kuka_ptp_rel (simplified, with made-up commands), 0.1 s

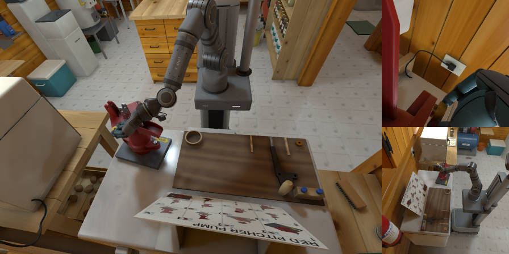R joints 22 20 0 108 -115 39 55, 503 -332 250, -12 -94 -33, 99 -13 1, 10, tips 13 23 104, 13 53 105, 5 37 56. Torso joints 581. Base. Camera 853 20 722, -62 -14 -78, -12 99 -9

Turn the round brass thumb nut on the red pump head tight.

PTP_REL {A1 -0.73, A2 1.98, A3 0.16, A4 -2.93, A5 3.37, A6 3.35, A7 -1.74}
GRIP(0.0)
